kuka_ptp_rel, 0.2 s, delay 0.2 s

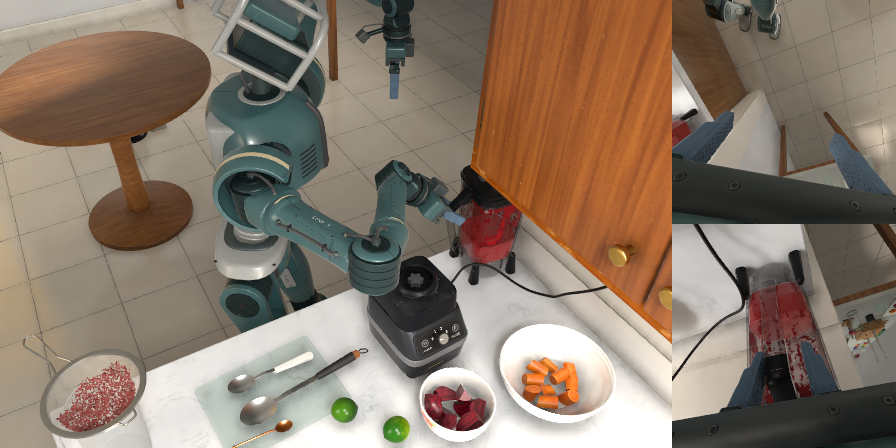R joints 96 42 -101 132 -139 66 -100, 458 -66 189, 68 29 -67, -39 92 1, 40. L joints -9 121 35 125 129 -90 47, 310 279 325, 0 0 -100, 0 100 0, 110. Torso joints 489. Base. Camera 317 -1202 1165, -9 74 -67, 100 9 -3

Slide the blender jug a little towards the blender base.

R: PTP_REL {A1 -0.66, A2 -0.99, A3 -0.17, A4 -2.08, A5 -0.42, A6 -1.00, A7 -0.36}
